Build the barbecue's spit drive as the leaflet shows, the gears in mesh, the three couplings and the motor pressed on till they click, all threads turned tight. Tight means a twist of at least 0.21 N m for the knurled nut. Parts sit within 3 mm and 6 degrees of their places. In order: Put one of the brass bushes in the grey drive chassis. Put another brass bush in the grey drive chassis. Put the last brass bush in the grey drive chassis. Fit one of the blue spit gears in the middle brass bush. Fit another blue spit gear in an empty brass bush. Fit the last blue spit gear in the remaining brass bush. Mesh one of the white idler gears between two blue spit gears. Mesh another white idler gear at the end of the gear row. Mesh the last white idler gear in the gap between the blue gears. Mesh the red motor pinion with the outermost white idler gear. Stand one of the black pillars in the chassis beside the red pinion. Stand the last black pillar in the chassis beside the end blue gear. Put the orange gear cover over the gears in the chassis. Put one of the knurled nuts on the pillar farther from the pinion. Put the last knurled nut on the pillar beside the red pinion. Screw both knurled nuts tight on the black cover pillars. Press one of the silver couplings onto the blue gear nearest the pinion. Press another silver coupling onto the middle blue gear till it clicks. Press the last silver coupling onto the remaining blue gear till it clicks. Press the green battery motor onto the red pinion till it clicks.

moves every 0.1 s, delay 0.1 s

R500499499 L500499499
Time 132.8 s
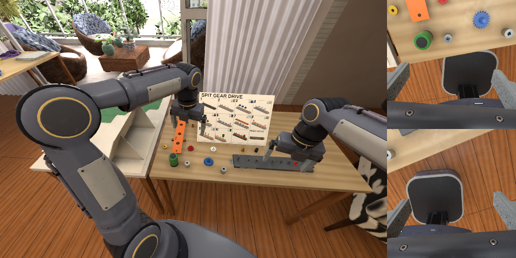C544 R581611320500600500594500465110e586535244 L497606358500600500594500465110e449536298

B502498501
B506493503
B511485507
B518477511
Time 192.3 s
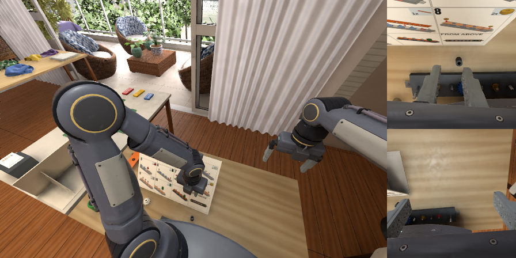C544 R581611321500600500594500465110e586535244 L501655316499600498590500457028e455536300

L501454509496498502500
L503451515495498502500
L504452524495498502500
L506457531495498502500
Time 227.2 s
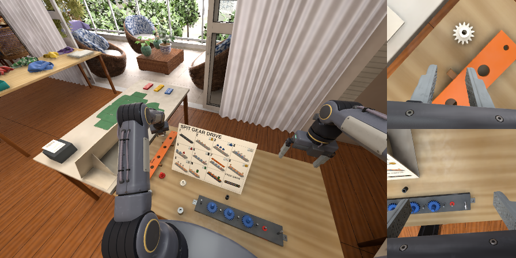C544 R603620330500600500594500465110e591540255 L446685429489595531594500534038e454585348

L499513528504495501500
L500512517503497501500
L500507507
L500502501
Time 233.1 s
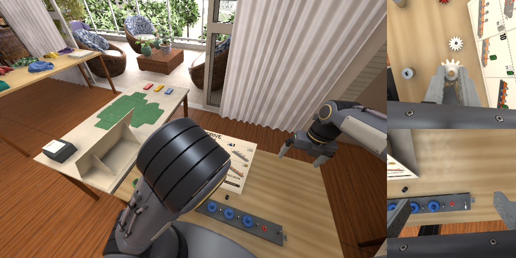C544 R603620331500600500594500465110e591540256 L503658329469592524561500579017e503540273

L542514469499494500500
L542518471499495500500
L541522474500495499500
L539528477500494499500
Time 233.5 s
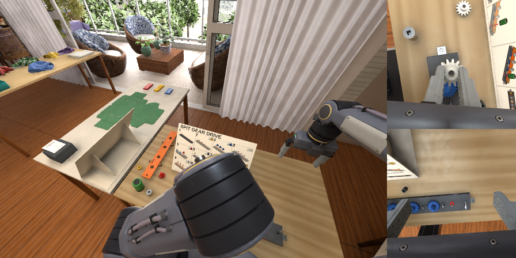C544 R603620331500600500594500465110e591540256 L520665316467592521554500584017e515548266

L535532480500495499500
L527535485499495499500
L518534490499496499500
L509528494500497499500
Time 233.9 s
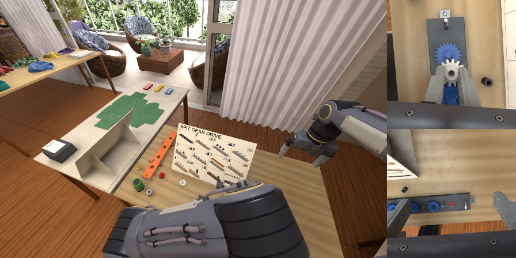C544 R603620331500600500594500465110e591540256 L534678309466592518547500588017e528561265

L503520497500498499500
L500511499
hold
hold
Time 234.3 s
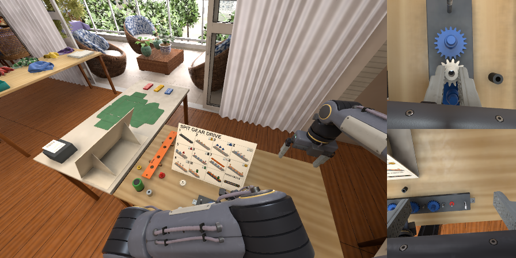C544 R603620331500600500594500465110e591540256 L536686308466593517545500589017e531565266

hold
hold
hold
L498500500
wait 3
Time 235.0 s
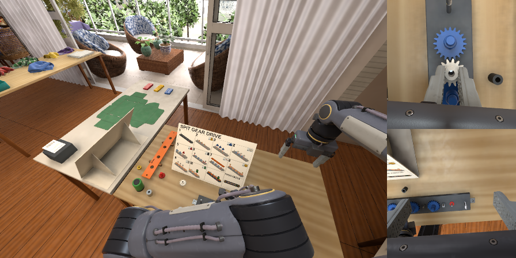C544 R603620331500600500594500465110e591540256 L535686308466593517545500589017e531565266

L498502501
L498505502
L498506501
L499506500
L499505499
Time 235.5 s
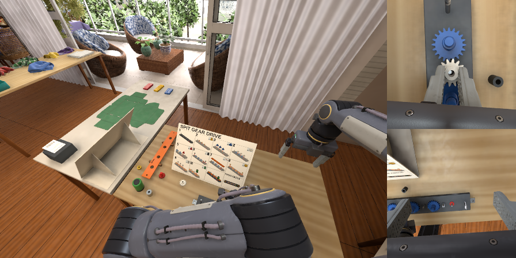C544 R603620331500600500594500465110e591540256 L535688309466593517545500589017e532566267

L499506499
L499509499
L499513499
L498515499
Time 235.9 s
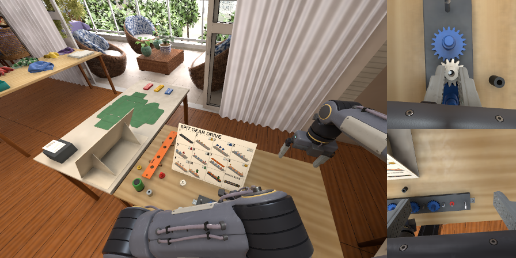C544 R603620331500600500594500465110e591540257 L535689309465592517545500589017e533568267

L498514499
hold
R498498500 L498503501
hold
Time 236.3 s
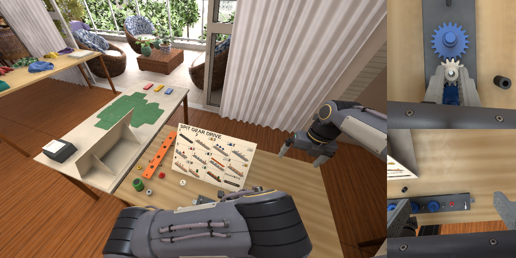C544 R603620331500600500594500465110e591540256 L535693309466593516545501589017e534570268

hold
L498500501501500500510
L498500501501500500509
hold
hold
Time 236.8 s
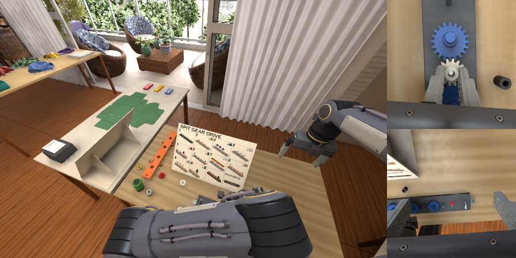C544 R602620331500600500594500465110e591540256 L535693309466593517545500589026e534570268

hold
hold
hold
hold
L499492499
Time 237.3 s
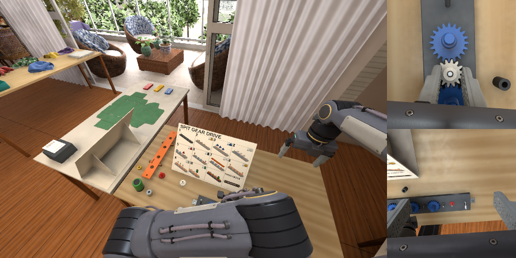C544 R602620331500600500594500465110e591540256 L535693309466593517545500589026e535570267

L499483499
L499472499
L499465500
L499456500
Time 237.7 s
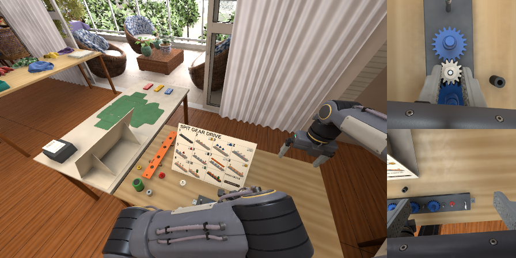C544 R602620331500600500594500465110e591540256 L535685309466593517545500589026e529562265

L499451499e472468495
L499450499
L499451500
L499456500
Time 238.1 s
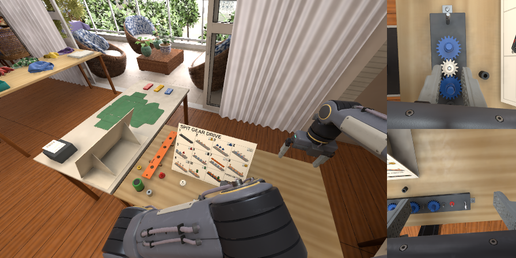C544 R603620331500600500594500465110e591540256 L535666309467593517545500589026e517550263

L499462500
L498472500
L499480500
L499490499
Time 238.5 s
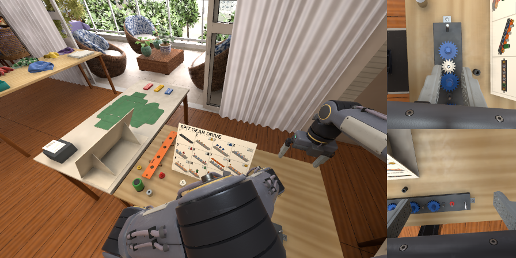C544 R603620331500600500594500465110e591540256 L535651309467593517545500589026e509544262

L499496499
hold
hold
B501500500
B508502500
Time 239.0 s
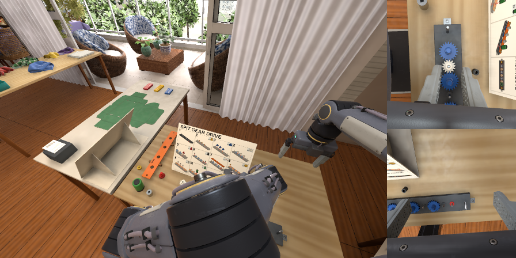C544 R603620331500600500594500465110e591540256 L535649309466593517545500589026e509544261

B521506500
B535511500
B547514500
B554516500
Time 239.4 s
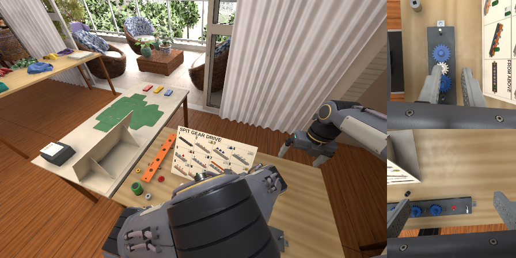C544 R602620331500600500594500465110e591540261 L535649309466592518545500589026e509544266

B556517500
B554516500
B545513500
B535510500
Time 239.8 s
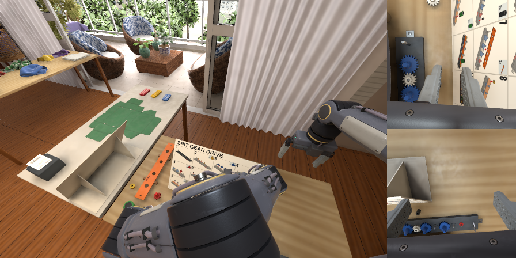C545 R603620331500600499594500465110e591540257 L535650308466593517545500589026e509544262

B520506500
hold
hold
hold
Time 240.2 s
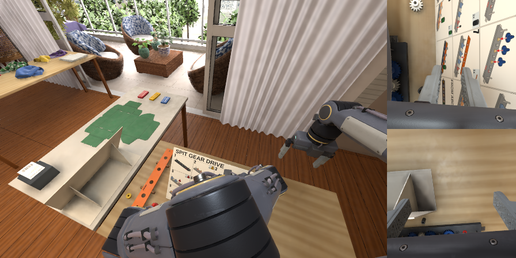C545 R602620330500600500594500465110e591539255 L535649308466593517545500589026e508544260

hold
hold
hold
hold
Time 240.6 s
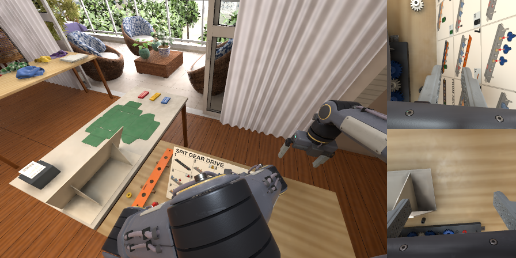C544 R603620331500600500594500465110e591540256 L535650309466593517545500589026e509544261

L499491499499502499512
L499482500498503497500
L499471502498505495500
L499465505497507494500
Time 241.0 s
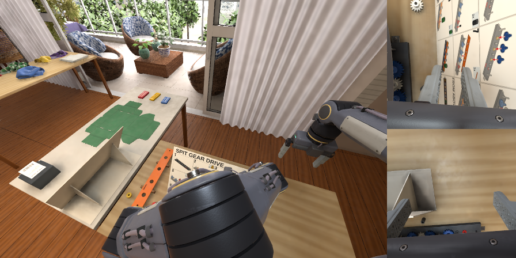C544 R603620331500600500594500465110e591540256 L535645309469594516548500588026e502540262

L497465513497508494500
L495469523496508494500
L492477534495508494500
L490484543495509493500
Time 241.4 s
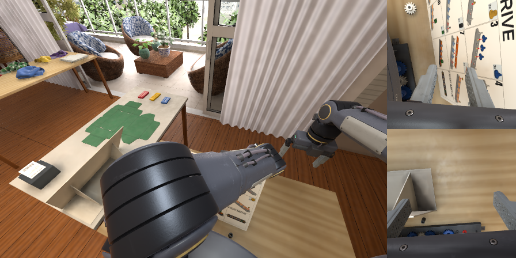C544 R603620331500600500594500465110e591540256 L535631316480597514558500582038e490534270

L489491547495510493500
L488495548494510493500
L488500549494510493500
L489504548494510493500
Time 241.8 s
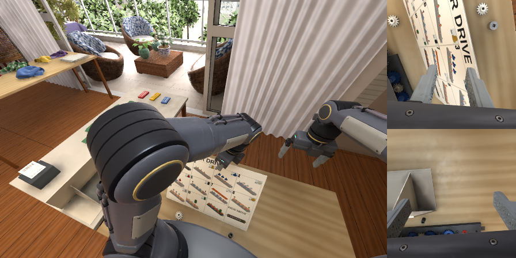C544 R603620331500600500594500465110e591540256 L530628336491599508569500573038e485534284

L489509547494510494500
L488514545493510494500
L489521543493510494500
L490527539493510494500
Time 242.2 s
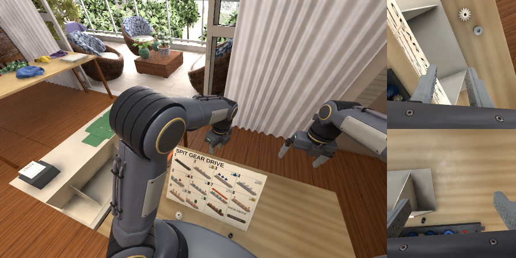C544 R603620331500600500594500465110e591540256 L526632356500600499578501562038e486539301

L492535532493510494500
L493540524493509494500
L495546517493509495500
L496549511492510495500
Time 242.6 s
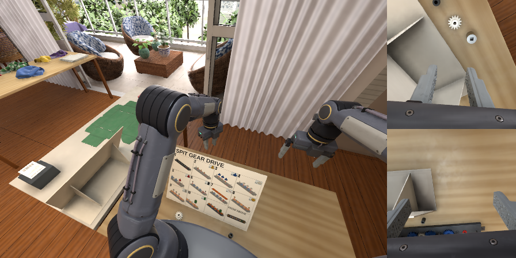C544 R603620330500600500594500465110e591540256 L523648368507599487586500551038e488550319

L498551505492510496500
L498550502492510496500
L499549500492510496500
L499547499492509496500
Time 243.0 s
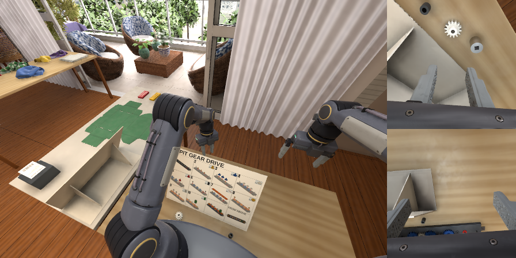C544 R603620330500600500594500465110e591540256 L522669371510596474593501537038e490565333

L499543497493508497500
L499536497494507498500
L499528498496505498500
L499523498497504499500
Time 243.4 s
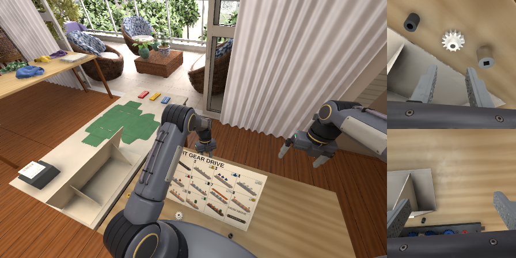C544 R603620330500600500594500465110e591540255 L522686370510592463597500526038e491579341

L499513499498502499500
L499505499499501500500
hold
hold
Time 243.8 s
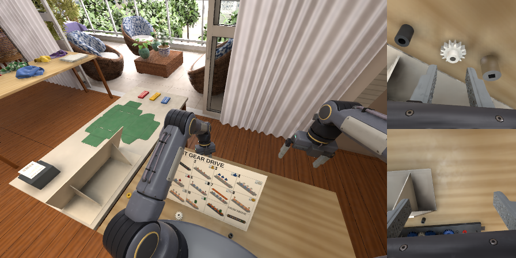C544 R603620330500600500594500465110e591540255 L522691370509591460597500523038e491583343

hold
hold
L501504500
L501510501
L500514501
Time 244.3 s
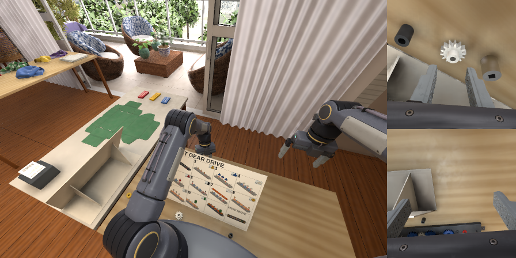C544 R603620330500600500594500465110e591540256 L522693370509591460597500523038e492585343

L500513500
L500510499
L499506499
hold
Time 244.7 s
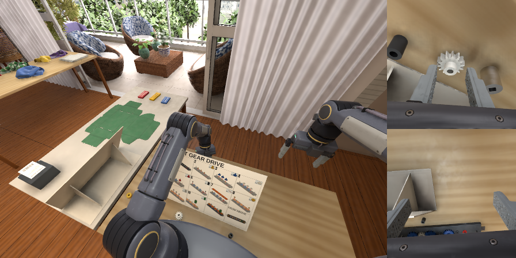C544 R603620330500600500594500465110e591540256 L523698370509591460597500523038e492588344

hold
L500499499501500499462
hold
L499499499500500500500
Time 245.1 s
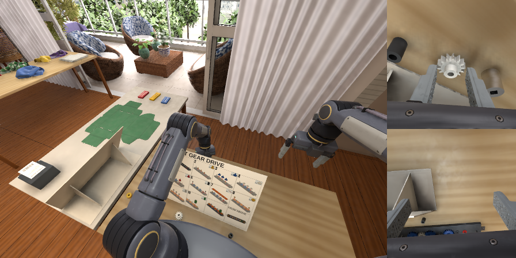C544 R603620330500600500594500465110e591540256 L522698370510591461597499524038e492588344

hold
hold
L500500500
hold
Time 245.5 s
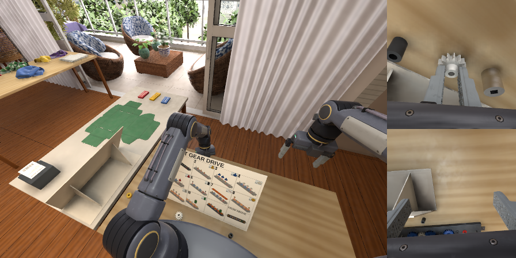C544 R603620330500600500594500465110e591540256 L522698370510591460597500523016e492588345

hold
hold
hold
L499489499
L499478499
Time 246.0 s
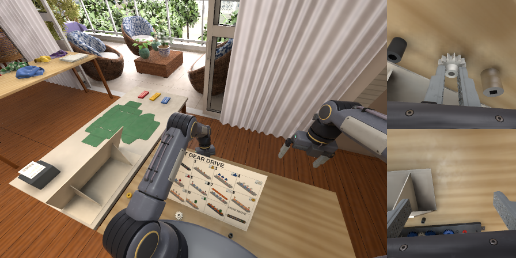C544 R603620330500600500594500465110e591540256 L522697370510591460597500523016e492587344

L500465499
L500460498
L500453499e498472487
L499448499
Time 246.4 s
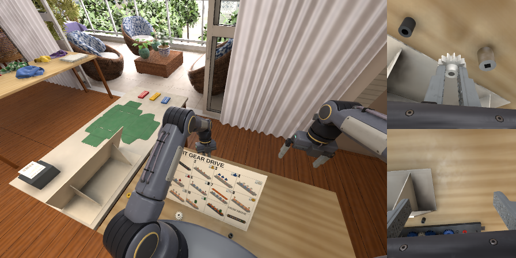C544 R603620330500600500594500465110e591540256 L522681370510591461597500524016e490576340

L499444499
L499444499
L499444499
L500443499
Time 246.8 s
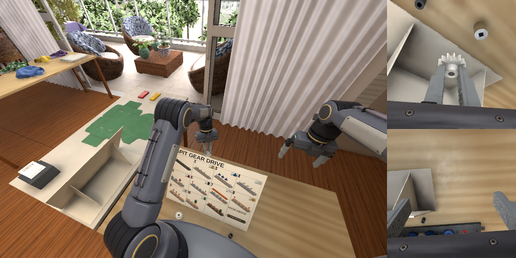C544 R603620330500600500594500465110e591540256 L522658370510591461597500523016e487564333

L499442499
L498443497
L496450493
L493458488
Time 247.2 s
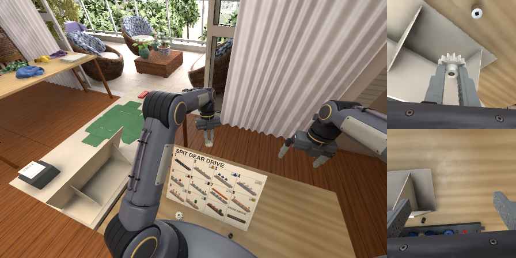C544 R603620330500600500594500465110e591540256 L522635369510592461597500524016e483554326

L488470480
L483480471
L478488461
L473493454
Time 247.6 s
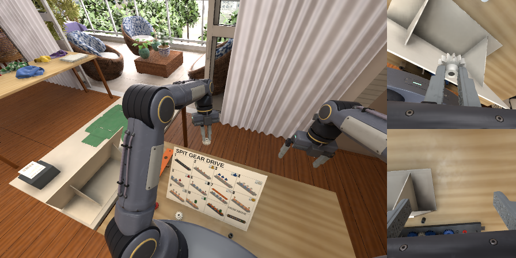C544 R603620330500600500594500465110e591540256 L515625358510591461597500524016e474544316

L471496451
L471498450
L472500452
L474501455
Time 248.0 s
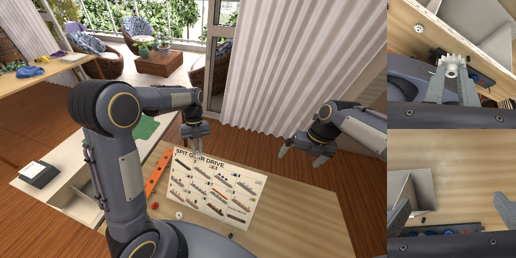C544 R603620331500600500594500465110e591540256 L504625338510592461597500524016e460536302

L478505462
L483510471
L489519483
L494528491
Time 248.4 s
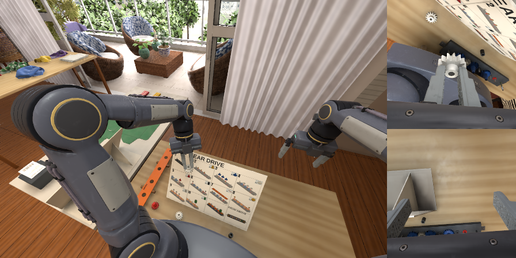C544 R603620331500600500594500465110e591540256 L497630326510591461597500523016e453534295

L498534496
L499537498
L500531499
L500524499
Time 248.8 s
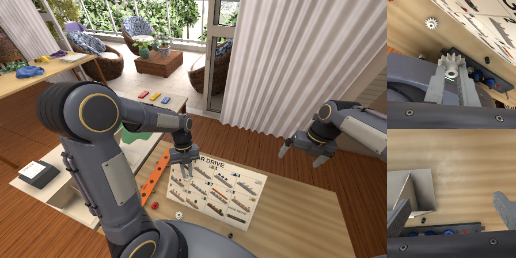C544 R603620331500600500594500465110e591540256 L496644325510591460597500523016e458536302

L499512499
L499503499
hold
hold
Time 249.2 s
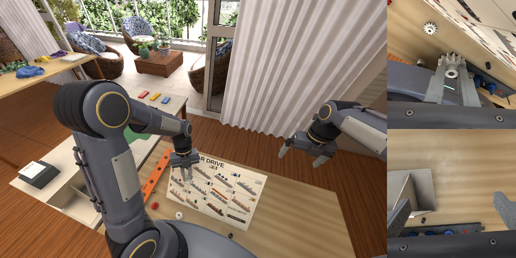C544 R603620331500600500594500465110e591540256 L496647325510591460597500523016e460537304

hold
hold
L500499499
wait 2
L500500499 B498498500
B493493500
B485485500
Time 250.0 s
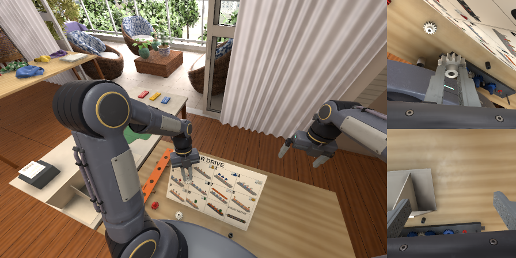C545 R603620330500600500594500465110e592540255 L497647325510591460597500523016e460537303

B477477500
B469470500
B464464501
B458459501
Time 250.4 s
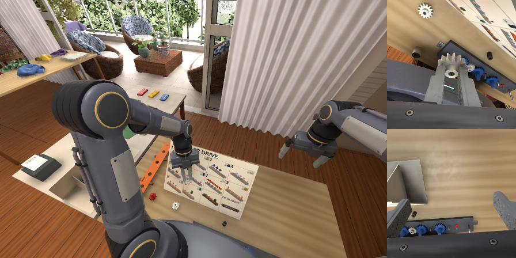C545 R603620330500600500594500465110e591540255 L496647325510591461597500523016e460537303

B454455500
B451452500
B450451500
B450451500
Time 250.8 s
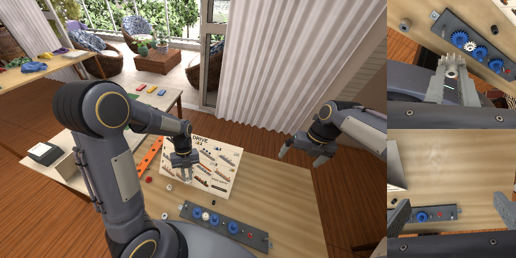C544 R603620330500600500594500465110e591540256 L496647325510591460597500523016e460537303

B453454500
R499500501 B456457501
B461461501
B467467500
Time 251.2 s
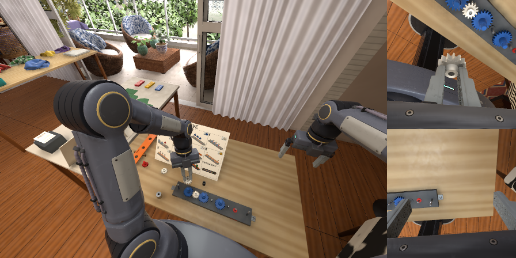C544 R603620331500600500594500465110e591540257 L496647325510591460597500523016e460537304

B475475500
B482483500
B490490500
hold
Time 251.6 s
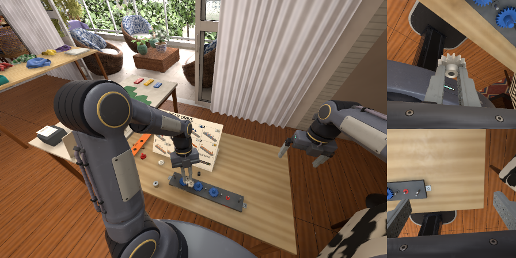C544 R603620331500600500594500465110e591540257 L496647326509591461597500523016e460537305

hold
hold
hold
hold
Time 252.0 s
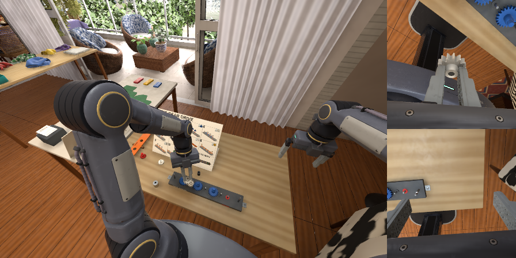C544 R603620331500600500594500465110e591540256 L496647325510591460597500523016e460537304

L505499499500497500500
L512499500500494500500
L520503500500492500500
L526508500500489500500
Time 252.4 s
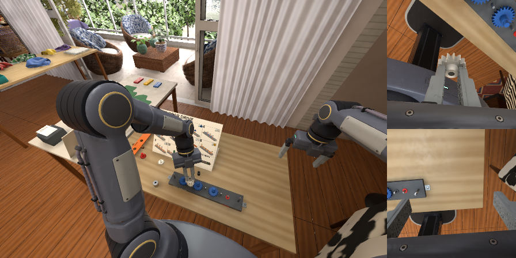C544 R603620331500600500594500465110e591540256 L501648325512591461595500530016e462537304

L531514500500486500500
L534518500500484500500
L535521500501483499500
L534522501501483499500
